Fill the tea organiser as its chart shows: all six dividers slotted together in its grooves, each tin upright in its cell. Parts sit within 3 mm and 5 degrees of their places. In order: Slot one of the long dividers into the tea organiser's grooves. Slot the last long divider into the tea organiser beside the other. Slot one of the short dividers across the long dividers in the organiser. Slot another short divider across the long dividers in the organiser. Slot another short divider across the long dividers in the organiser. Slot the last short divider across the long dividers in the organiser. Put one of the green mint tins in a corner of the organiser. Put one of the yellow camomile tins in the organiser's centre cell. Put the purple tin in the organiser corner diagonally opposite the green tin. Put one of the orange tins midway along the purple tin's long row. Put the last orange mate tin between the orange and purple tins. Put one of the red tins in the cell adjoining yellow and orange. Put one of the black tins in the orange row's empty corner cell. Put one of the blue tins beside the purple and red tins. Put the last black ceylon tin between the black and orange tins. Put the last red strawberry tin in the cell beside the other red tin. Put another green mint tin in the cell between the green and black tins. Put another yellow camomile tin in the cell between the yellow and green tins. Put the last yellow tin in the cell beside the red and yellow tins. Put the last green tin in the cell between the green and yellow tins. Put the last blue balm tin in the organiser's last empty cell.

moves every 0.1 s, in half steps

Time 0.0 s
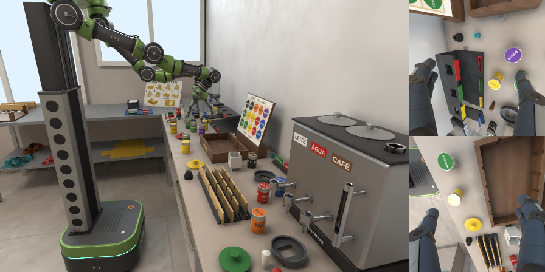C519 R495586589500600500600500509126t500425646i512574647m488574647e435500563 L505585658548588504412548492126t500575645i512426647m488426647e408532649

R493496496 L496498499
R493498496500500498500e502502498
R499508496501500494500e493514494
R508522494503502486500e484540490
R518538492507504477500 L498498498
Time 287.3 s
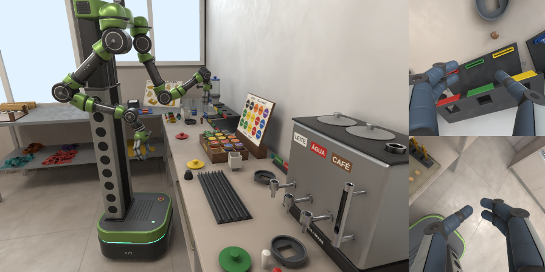C519 R419632539512578439448452429012t500485646i512514647m488514647e323547557 L505592716499600499525501597061t500540646i512461647m488461646e428576679

L464500632502478498500
L462498631502480500500
L460498631502480500500
L458498629502478500500
L458498629502478500500
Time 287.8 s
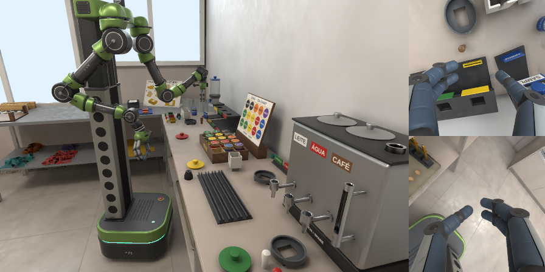C519 R419632539512578439448452429012t500485646i512514647m488514647e323547557 L497592745500600499509501600061t500540646i512461647m488461646e429574689

L456498627502478500500
L456498627502478500500
L452500627502478500500
L452498627502480500500
L450498625502480498500
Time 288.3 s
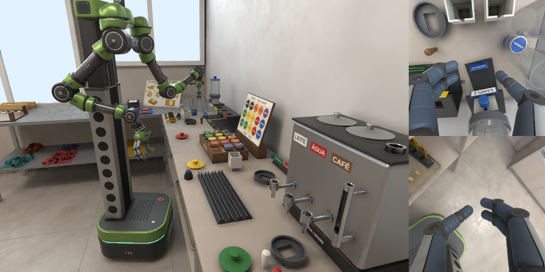C519 R419632539512578439448452429012t500485646i512514647m488514647e323547557 L487592773500600499492501600061t500540646i512461647m488461646e431570702

L450498623502480498500
L449502616500480500500
L454508607500482500500
L466520578502486500500
L479528544
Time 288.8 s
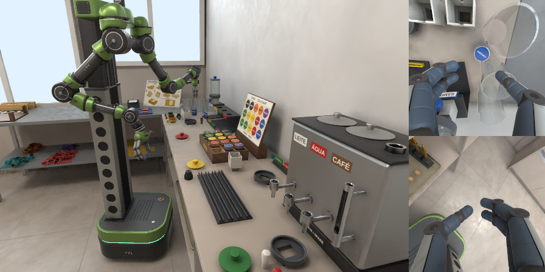C519 R419632539512578439448452429012t500485646i512514647m488514647e323547557 L478594798500600499478501598061t500540646i512461647m488461646e432563715

L491522517502496500500
L496512504
hold
hold
hold
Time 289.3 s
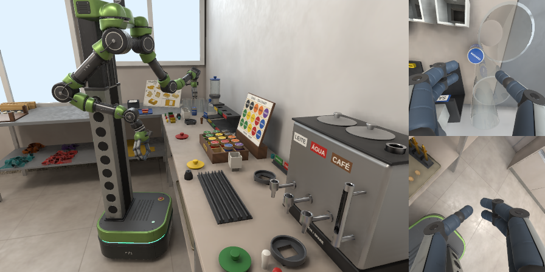C519 R419632539512578439448452429012t500485646i512514647m488514647e323547557 L476598801500600500477500597061t500540646i512461647m488461646e431563716

hold
hold
L498496496
L498496494
hold
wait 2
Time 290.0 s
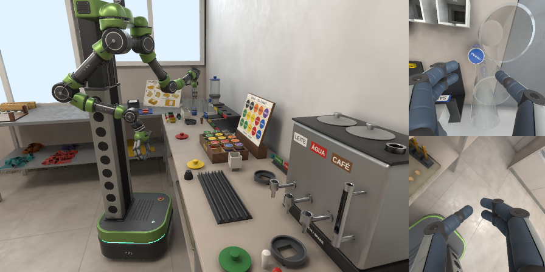C519 R419632539512578439448452429012t500485646i512514647m488514647e323547557 L476597800500600500477500597061t500540646i512461647m488461646e431563716

L500512498
L502526498
L502544496
L500550498
L498556498
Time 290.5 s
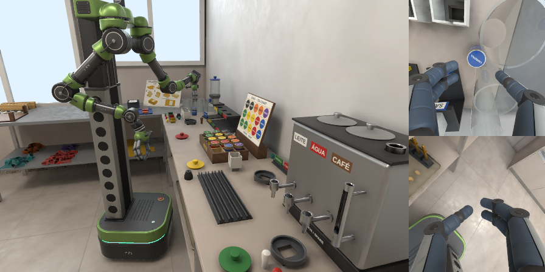C519 R419632539512578439448452429012t500485646i512514647m488514647e323547557 L477605800500600500477500597061t500540646i512461647m488461646e431564715

L498554498
L500556498
L500556498
L500554498
L498548498
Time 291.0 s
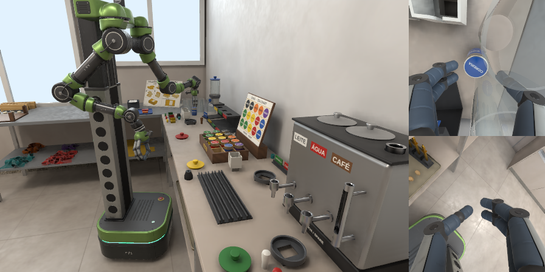C519 R419632539512578439448452429012t500485646i512514647m488514647e323547557 L477618800500600499477500597061t500540646i512461647m488461646e430565714

L498542498
L498534498
L498520498
L498508498
hold
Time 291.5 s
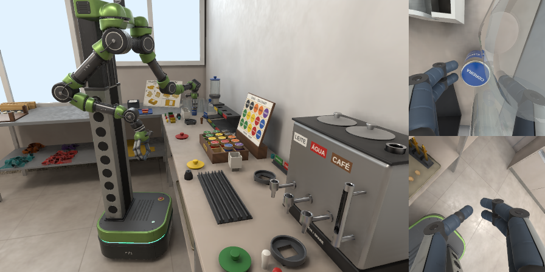C519 R419632539512578439448452429012t500485646i512514647m488514647e323547557 L477624800500600500477500597061t500540646i512461647m488461646e430565714

hold
hold
L500498498t500496500i500504500m500504500
L500500498t500488500i500512500m500512500
L500502498t500488500i500512500m500512500
L500504498t500488500i500512500m500512500
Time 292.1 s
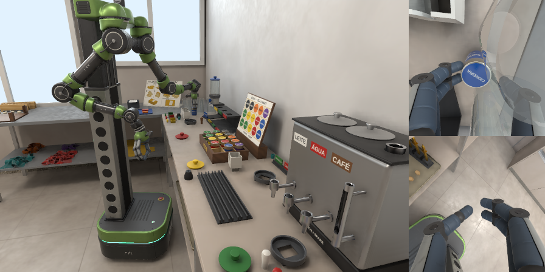C519 R419632539512578439448452429012t500485646i512514647m488514647e323547557 L477624800500600500477500597042t500530646i512471647m488471647e430565714

Lt500497499i500502500m500501500
Lt500492497i500505498m500505498
Lt500486495i500510497m500509497
Lm500510497
Lt500485496i500512497m500512497
L498496498
L498478496
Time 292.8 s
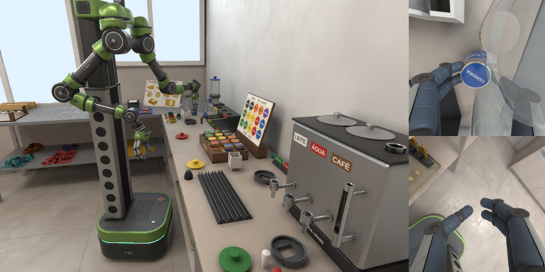C519 R419632539512578439448452429012t500485646i512514647m488514647e323547557 L477624800500600500477500597040t500528645i512471646m488471646e430565714

L498456494
L501430488
L503410484
L506398480
L508392475500502500500
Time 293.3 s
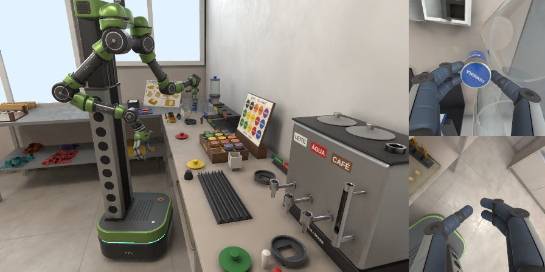C519 R419632539512578439448452429012t500485646i512514647m488514647e323547557 L477610798500600500477500597040t500528645i512471646m488471646e430566712

L519398455500510500500
L533412432500518500500
L551440406500526500500
L565466387500532500500
L570488373500534502500
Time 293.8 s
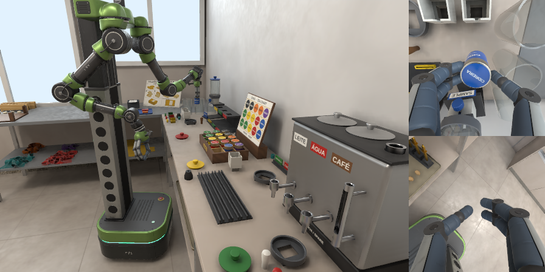C519 R419632539512578439448452429012t500485646i512514647m488514647e323547557 L486594783500600501491499600040t500528645i512471646m488471646e432568706

L572496369500536500500
L570498369498538500500
L568498367498538500500
L566500367498538500500
L565500365500538500500
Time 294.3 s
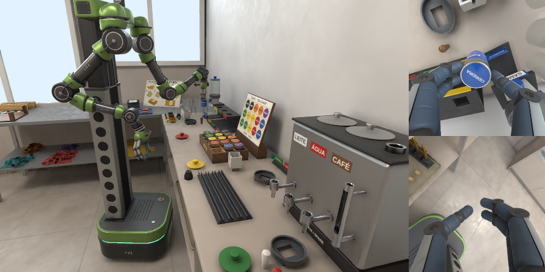C519 R419632539512578439448452429012t500485646i512514647m488514647e323547556 L501593754500600500518500598040t500528645i512471646m488471646e432572693

L561500364500538500500
L557498362498538500500
L553498362498538500500
L549498359498538500500
L547498359498538500500
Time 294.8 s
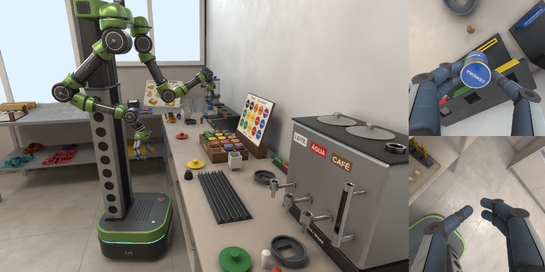C519 R419632539512578439448452429012t500485646i512514647m488514647e323547556 L514594724499600501546500589040t500528645i512471646m488471646e432574683

L545498359498538500500
L541500357500538500500
L537500356500538500500
L533500354498538498500
L529498354498538500500
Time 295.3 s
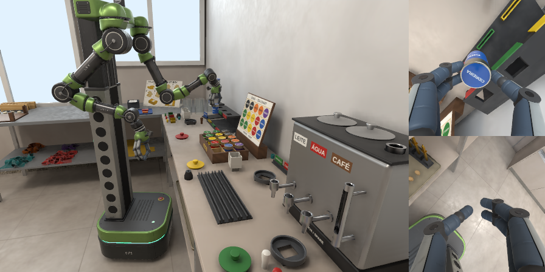C519 R419632539512578439448452429012t500485646i512514647m488514647e323547556 L523594693499600501569500572040t500528645i512471646m488471646e434574674

L525498354498538500500
L521498353498538500500
L517500353498538500500
L513500353498538500500
L511498352498538500500
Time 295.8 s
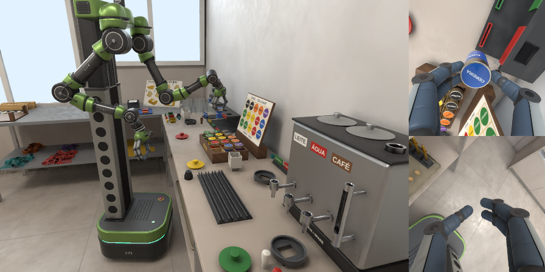C519 R419632539512578439448452429012t500485646i512514647m488514647e323547556 L528594661499600501587500549040t500528645i512471646m488471646e436573665

L507498352498538500500
L503498352500538500500
L499498352500538498500
L495500353498538498500
L493498353498538500500
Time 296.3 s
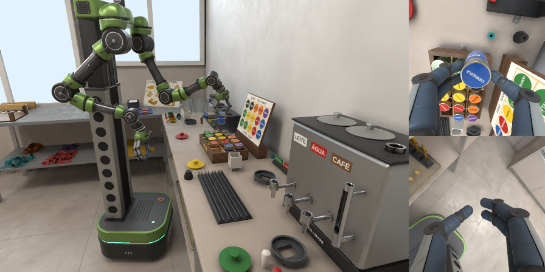C519 R419632539512578439448452429012t500485646i512514647m488514647e323547556 L530594628500600501597500522040t500528645i512471646m488471646e439571654

L489500355498538500500
L487498353498536500500
L483500352498536500500
L479498354498536500500
L477498356498536500500
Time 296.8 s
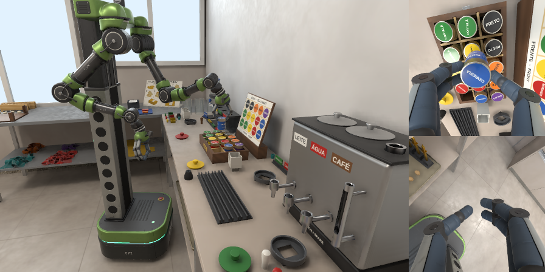C519 R419632539512578439448452429012t500485646i512514647m488514647e323547556 L527594596500600501600500495040t500528645i512471646m488471646e442566642

L473498356498536500500
L473498356498536500500
L473500358498534500500
L474508368500532500500
L477518386500528500500
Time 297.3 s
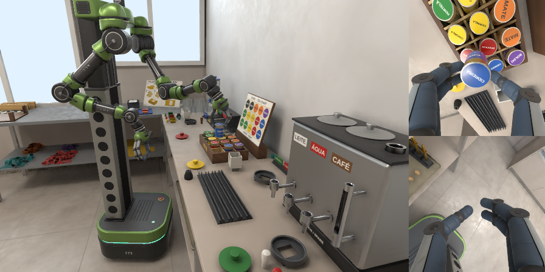C519 R419632539512578439448452429012t500485646i512514647m488514647e323547556 L522595564499600501595501469040t500528645i512471646m488471646e444557627

L482528418498520500500
L490532451498514500500
L494524477
hold
hold
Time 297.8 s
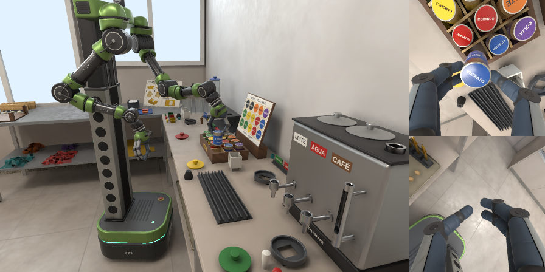C519 R419632539512578439448452429012t500485646i512514647m488514647e323547556 L520601552499600501591501459040t500528645i512471646m488471646e445553622

hold
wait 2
L500498504
L500498506
Lt500487497i500513497
hold
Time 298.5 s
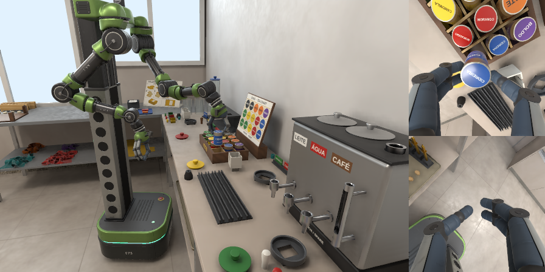C519 R419632539512578439448452429012t500485646i512514647m488514647e323547556 L520601553499600501591501459040t500528645i512471646m488471646e445553622

L498498504
hold
hold
L498512502
L498526500
L498546500
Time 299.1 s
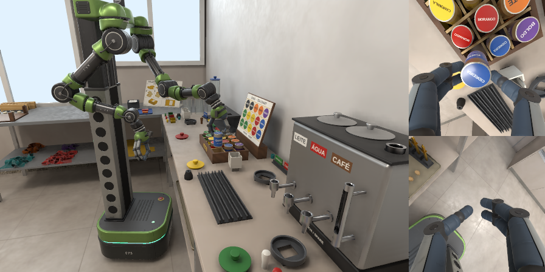C519 R419632539512578439448452429012t500485646i512514647m488514647e323547556 L520604553499600501591501459040t500529645i512472646m488472646e445553622

L500558500
L498568502
L498568502
L498560502
L500548502
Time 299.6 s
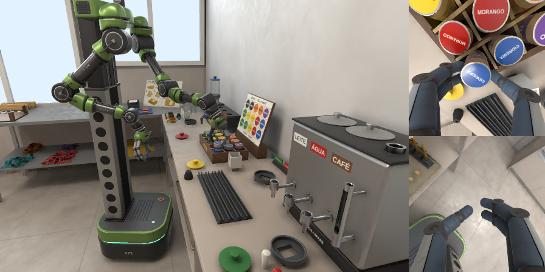C519 R419632539512578439448452429012t500485646i512514647m488514647e323547556 L520618553499600501591501459040t500529645i512472646m488472646e445553622

L500534502
L498522502
L498510502
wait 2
L498502502t500490498i500510498m500509499
Lt500496499i500503499m500503499
Lt500501500i500499500m500499500
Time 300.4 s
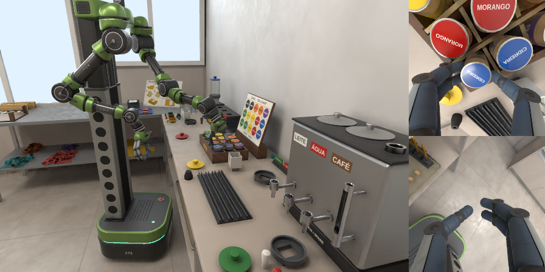C519 R419632539512578439448452429012t500485646i512514647m488514647e323547556 L520622553499600501591501459042t500530645i512471646m488471646e445552621

L498500502t500502500i500498500m500498500
L498498502t500503500i500497500m500497500
L498494502t500504500i500496500m500496500
L500492502t500509500i500492500m500492500
L500488502
L500478502
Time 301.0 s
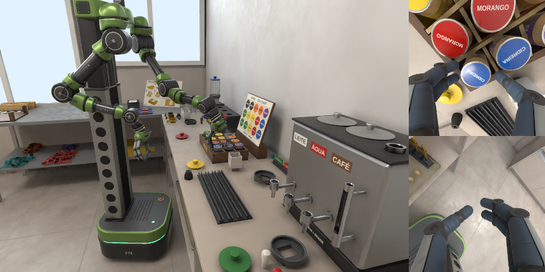C519 R419632539512578439448452429012t500485646i512514647m488514647e323547556 L520621553499600501591501459059t500539645i512463646m488463646e445552621

L500464504
L507448517498496498500
L519438536498492498500
L537448567498486498500
L553462592496482496500
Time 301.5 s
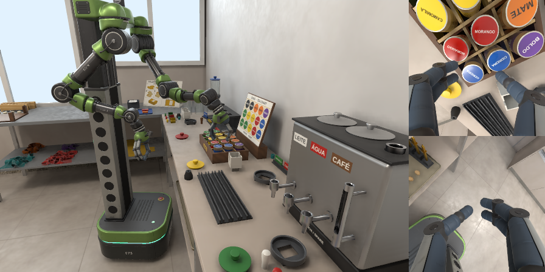C519 R419632539512578439448452429012t500485646i512514647m488514647e323547556 L524610560501600500593499464061t500540645i512462646m488462646e445555625

L562480613496478494500
L561488619496476494500
L557492625496474494500
L551492624496474494500
L544492628497474492500
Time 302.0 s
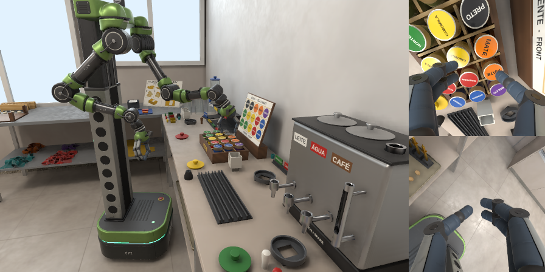C519 R419632539512578439448452429012t500485646i512514647m488514647e323547557 L537608586506600497598494482061t500540645i512462646m488462646e446561637

L538492629497474492500
L532492631497474492500
L526494632497474492500
L516492634497476492500
L500490628497476490500
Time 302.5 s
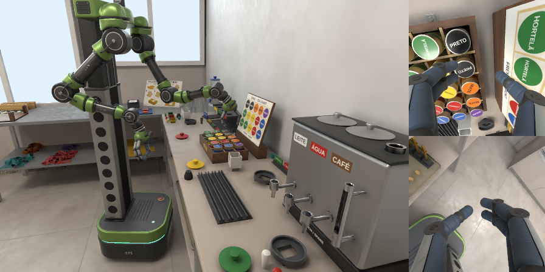C519 R419632539512578439448452429012t500485646i512514647m488514647e323547557 L544607614513599495599487501061t500540645i512462646m488462646e442568650

L467484590495484486500
L433480539493494481500
L411480479493506483500
L407484435495516488500
L409488409497522492500
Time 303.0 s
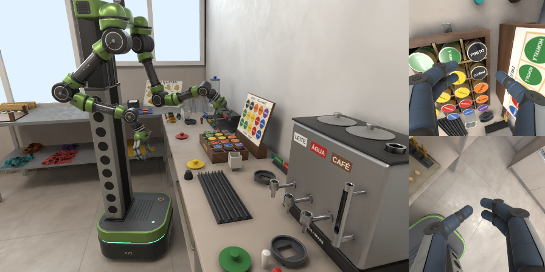C519 R418632539512578439448452429012t500485646i512514647m488514647e323547557 L529603615524597491597476502061t500540645i512462646m488462646e426576657

L409490401497524492500
L409490403496524494500
L405490404494526494500
L401488410494526496500
L396488416494526496500
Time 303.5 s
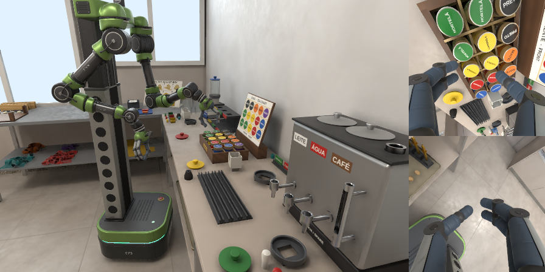C519 R419632539512578439448452429012t500485646i512514647m488514647e323547556 L509601594526595483594471484061t500540645i512462646m488462646e415579658

L394488422494526496500
L389490425494528496500
L385492431494528496500
L384492437492528495500
L386496445492526495500
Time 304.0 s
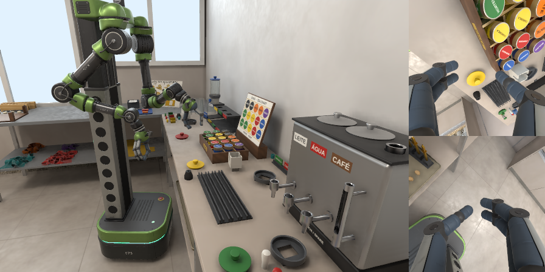C519 R418632539512578439448452429012t500485646i512514647m488514647e323547557 L485599578526593474588466467061t500540645i512462646m488462646e405581662

L393500456492524497500
L412504467494520498500
L436504477496516500500
L463502487
hold
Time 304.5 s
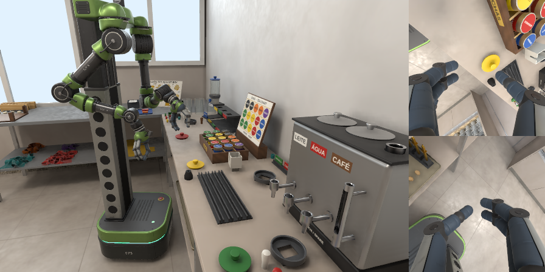C519 R418632539512578439448452429012t500485646i512514647m488514647e323547557 L469599572524592468583464458061t500540645i512462646m488462646e400581668

hold
hold
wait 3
L502502500
hold
hold
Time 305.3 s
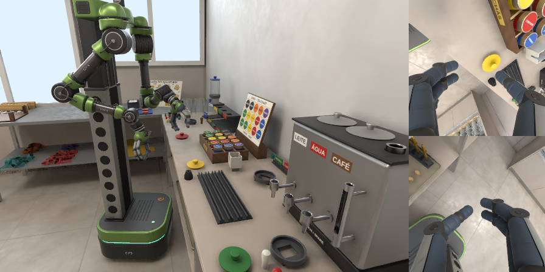C519 R418632539512578439448452429012t500485646i512514647m488514647e323547557 L469600572524592468583464457061t500540645i512462646m488462646e400581668

hold
hold
hold
hold
hold
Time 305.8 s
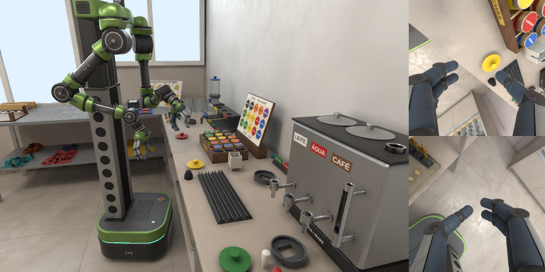C519 R418632539512578439448452429012t500485646i512514647m488514647e323547557 L469600572524592468583464457061t500540645i512462646m488462646e400581668

hold
hold
hold
hold
hold
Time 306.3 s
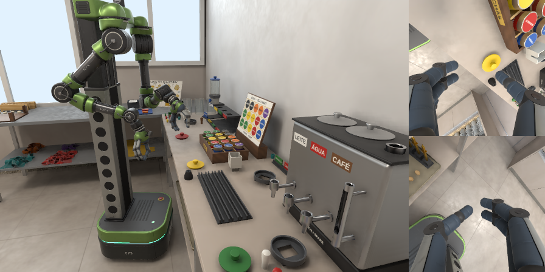C519 R418632539512578439448452429012t500485646i512514647m488514647e323547557 L469600572524592468583464457061t500540645i512462646m488462646e400581668

done
